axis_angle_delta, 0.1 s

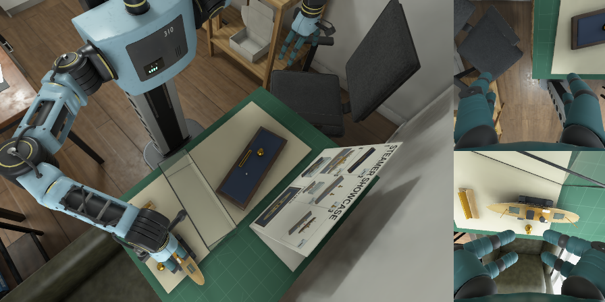R 543 -360 962, 1 -10 -99, 99 13 0, 35, tips 19 -26 110, 19 25 110, -19 25 110, -19 -25 110. L 378 365 1084, 0 0 -100, 0 -100 0, 112, tips 19 66 131, 19 -66 131, -19 -66 131, -19 66 131. Base. Camera 702 -278 1687, -32 30 -90, 69 72 0

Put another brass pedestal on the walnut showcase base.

right position: 0.6 -5.3 -4.2; rotation: -0.04 -0.06 1.00 6.5; gripper: 3.5; thumb: 0.0 0.0 0.0; index: 0.0 0.1 0.0; middle: 0.0 0.0 0.0; ring: 0.0 0.0 -0.1
left position: 0.0 0.0 0.0; rotation: 0.89 0.46 -0.05 0.1
base: 0.0 0.0 0.0
